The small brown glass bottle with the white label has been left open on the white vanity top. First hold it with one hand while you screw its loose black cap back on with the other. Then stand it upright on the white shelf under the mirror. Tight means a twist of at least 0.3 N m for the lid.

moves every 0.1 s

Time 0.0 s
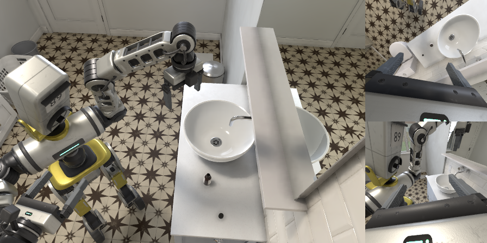C553 R425643315529514595594480474110e369695267 L500639382500600500575500567110e437618385

hold
L503507498497498502500
L509518494492496505500
L517532490486493506500
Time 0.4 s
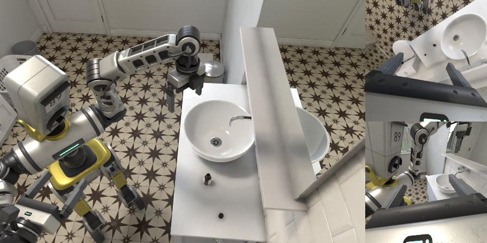C553 R425643315529514595594480474110e369695267 L503644380496600492572509569110e439619386

L524543486482489507500e515501506
L527550485479487506500e518504500
L529553486479487503500e518506496
L529555489479486500500e518508492
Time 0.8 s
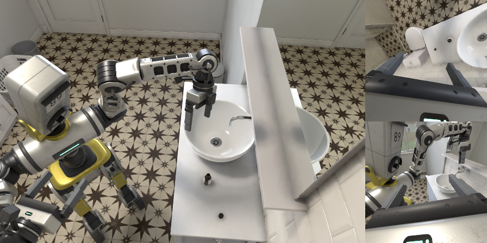C553 R425643315529514595594480474110e369695267 L514666374493592462557535574110e446620386

L529555492480486498460e519508494
L528556498483486495460e518507499
L526557502486485493460e518505505
L525558505490485491468
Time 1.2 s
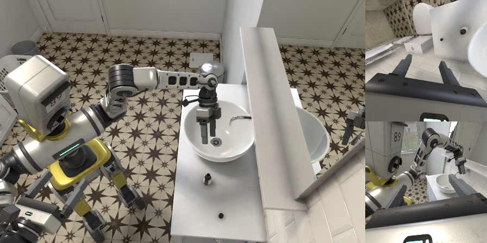C553 R425643315529514595594480474110e369695267 L526690374510580441543550575055e454623385

L526558508494484489500
L530558511501485487500
L536556512508485484500
L544549510515486482500
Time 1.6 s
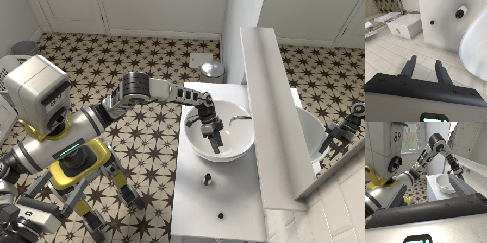C553 R425643315529514595594480474110e369695267 L540714378538577449535539585048e464629384

L552540506521489480500e518528472
L558533504526491479500
L559528504529493479500
L554524508532495480500
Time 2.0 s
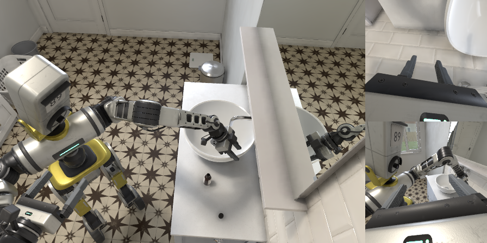C553 R425643315529514595594480474110e369695267 L564728382565575486528494596048e471644370

L547521513533496482500
L539515517534498484500
L532508518535501485500
L526500513535504486500
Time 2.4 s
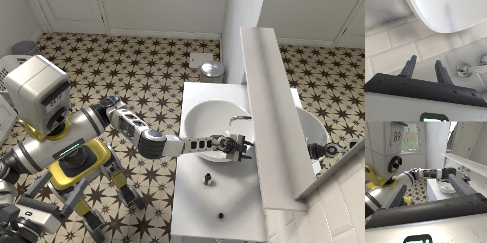C553 R425643315529514595594480474110e369695267 L579734391580556521519443580048e474669357

L521493505534506486500
L517488495534509486500
L514487484534511486500
L510487474533514487500
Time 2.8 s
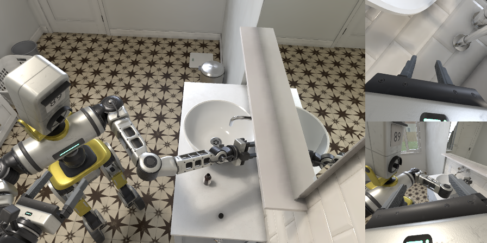C553 R425643315529514595594480474110e369695267 L586729389592526531512409541048e469698350

L505488466532515488500
L500491460532516488500
L496493458532517487500
L492497458531518488500
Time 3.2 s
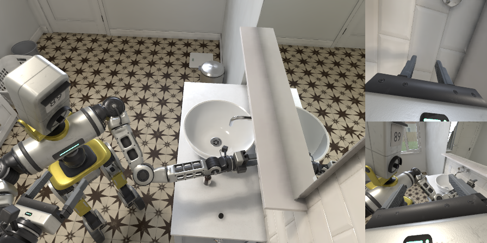C553 R425643315529514595594480474110e369695267 L586725373599498514499400494048e461726356

L489501459531518489500
L485507459532518490500
L481514458533518492500
L476526457533518496500
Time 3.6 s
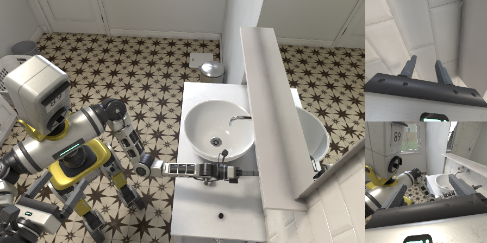C553 R425643315529514595594480474110e369695267 L579728356598485485480414452048e456747376

L472537458533517500500
L469548463534514505500
L469555470534509511500
L470557478533503516500
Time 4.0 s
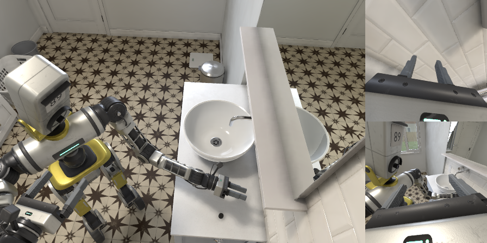C553 R425643315529514595594480474110e369695267 L566748342594509466477443421048e455756398

L471554486531498520500
L471551491528495524500
L470547494525494527500
L468545495522494528500
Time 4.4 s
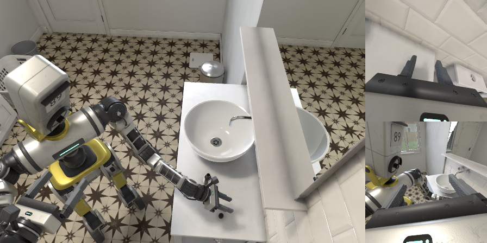C553 R425643315529514595594480474110e369695267 L554769338584552485498474403048e455755396

L467543495520494528500e495491463
L470537496517494524500e491490460
L475530496513495518500e493490468
L484520498508496511500
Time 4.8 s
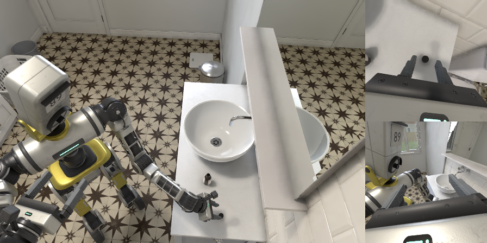C553 R425643315529514595594480474110e369695267 L542784336564576505510498401048e453751381

L493510499503498506500
L498503500
L499501500
L499500500501500500500
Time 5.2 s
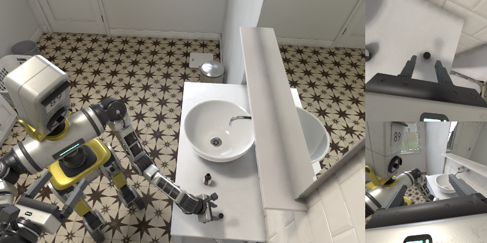C553 R425643315529514595594480474110e369695267 L541786336562578507512500401048e453750379

hold
L500500500500500500500
L503505500
L508511499
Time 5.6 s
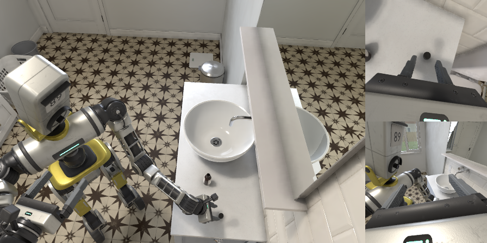C553 R425643315529514595594480474110e369695267 L541787336561579507512500401048e453750379

L513517499
L516520500500500500488
L514519501
L511514500
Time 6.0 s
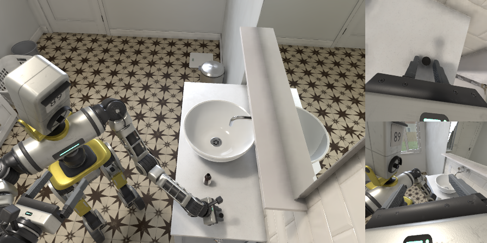C553 R425643315529514595594480474110e369695267 L547795336561579508512500401036e458747378

L506509500
L503503500
hold
hold
L500500500500500500479
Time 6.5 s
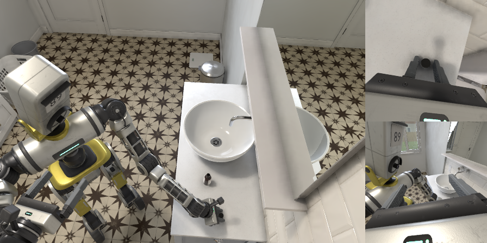C553 R425643315529514595594480474110e369695267 L549796336562578507512500401036e460746378

hold
hold
hold
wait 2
L499490501500499500500
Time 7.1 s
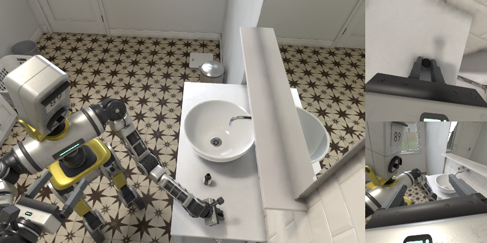C553 R425643315529514595594480474110e369695267 L549796336561579508512500401023e460746378

L499480504500498500500e492502496
L497471510500497500500
L494467518500496500500
L491467527500496500500
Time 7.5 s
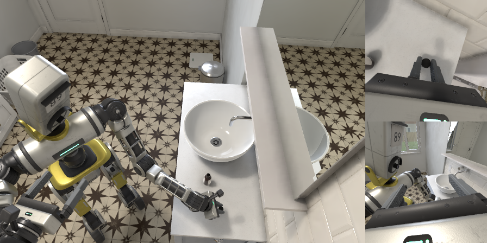C553 R425643315529514595594480474110e369695267 L547783342561578510516500401023e456748378

L488471534500496500500
L486476539500495500500
L486481541501495500500
L487484540501495500500e489511518
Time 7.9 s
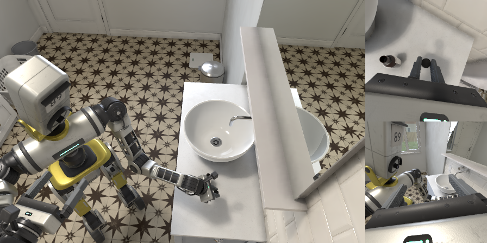C553 R425643315529514595594480474110e369695267 L541773358561578514522499403023e449754383

L488486538501496500500e491509518
L490489530500497500500e493506513
L493493521500497500500e495504508
L496496512
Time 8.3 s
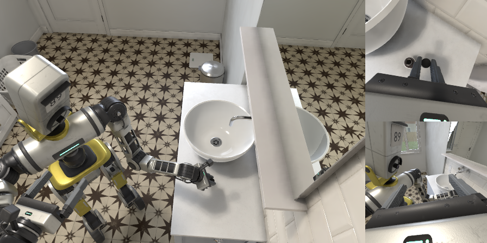C553 R425643315529514595594480474110e369695267 L537769369560578516527499404023e445757389

L499498505
hold
L500500500
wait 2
L497500507501500496500
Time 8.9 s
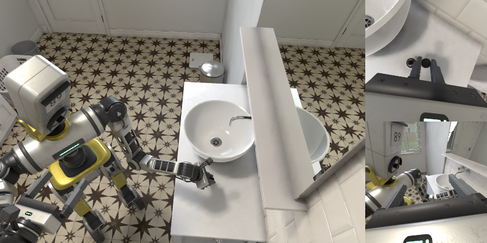C553 R425643315529514595594480474110e369695267 L537769370560578517527500404023e445757389

L494501514503500491500
L492503519504500487500
L492505519504500486500
L494507515503500488500
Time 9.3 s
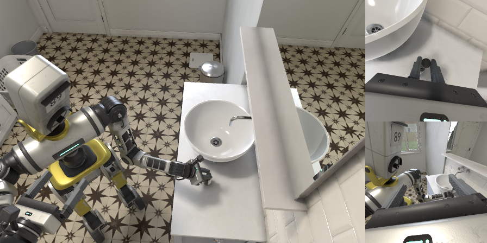C553 R425643315529514595594480474110e369695267 L533770378573565521527500404023e435761398

L496507509502500491500
L499506504501500495500
L501504501
L502503500
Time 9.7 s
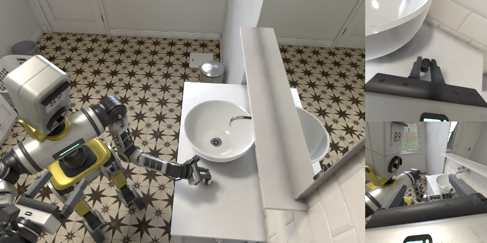C553 R425643315529514595594480474110e369695267 L533773380577560522527500404023e431762402

L503502501500500501500
L503502501498500507500
L502502501497500513500
L501503500496500516500e521496490
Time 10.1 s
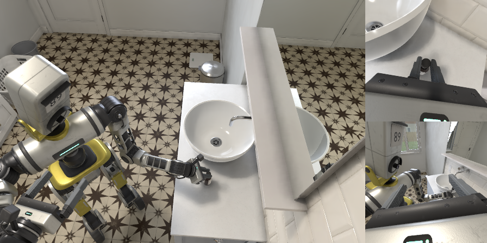C553 R425643315529514595594480474110e369695267 L534774380569569520527500404023e434761400

L500504500496500516500
L500505500497500511500
L499506500
hold
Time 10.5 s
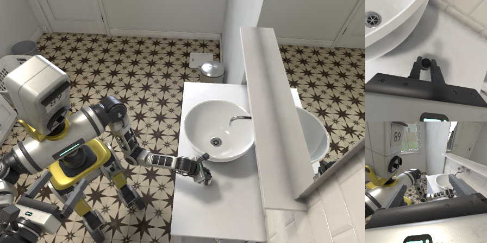C553 R425643315529514595594480474110e369695267 L534776380560578517527500404023e440760397

hold
hold
L500500499500500500511
hold
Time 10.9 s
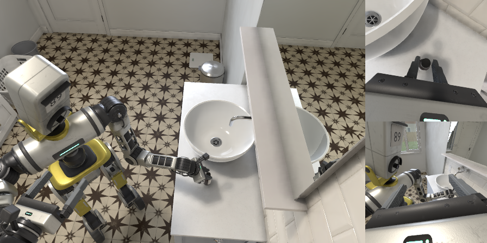C553 R425643315529514595594480474110e369695267 L534776380560578517527500404034e440760398

hold
hold
L501502500500500497524
L502505501502500492500
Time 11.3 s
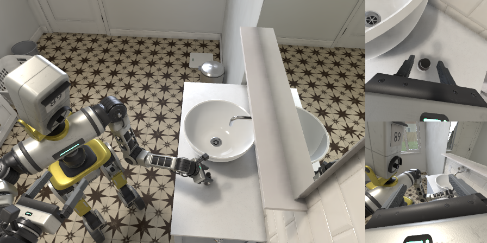C553 R425643315529514595594480474110e369695267 L534776380562576517527500404058e439760398

L504510502504500486500
L505514502505501481500
L505515502506501477500
L505515502506501475500e480503518
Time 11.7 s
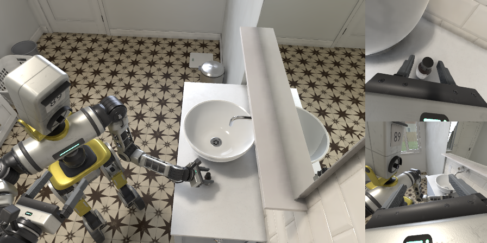C553 R425643315529514595594480474110e369695267 L536782381581554522526500404058e430762404

L504515501506502475500e487502516
L503515501506502476500e494501512
L503512500505502480500
L502508499504501485500
